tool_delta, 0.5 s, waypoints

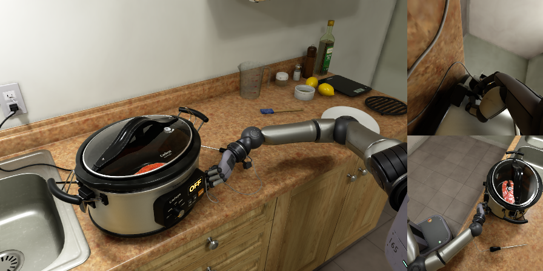R 2 620 720, -88 47 -3, -1 -9 -100, 0, tips 14 29 91, 16 46 92, 5 38 53, -9 36 47. Camera 1597, 0 54 84, 100 -1 0

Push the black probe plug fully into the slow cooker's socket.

R500500499501500499508t500494500i499507500m500500501r500500500
